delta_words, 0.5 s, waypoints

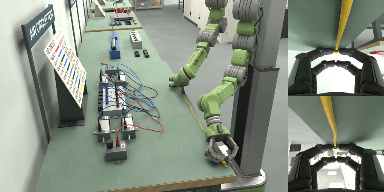R 179 692 1588, -11 57 81, -99 -1 -13, 12, tips 18 -14 130, 18 13 130, -18 8 131, -18 -8 131. L 277 692 831, 10 57 -82, 99 0 13, 12, tips 19 14 130, 18 -14 130, -18 -7 131, -18 8 131. Base. Camera 709, -2 44 90, 100 4 0

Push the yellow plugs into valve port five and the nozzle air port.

R right 1 down 1 tipaway 0 close 12t500519487i500473480m500474478r500526479 L right 1 down 3 away 1 tipaway 0 close 12t500481488i500528481m500525479r500475479 B500500500
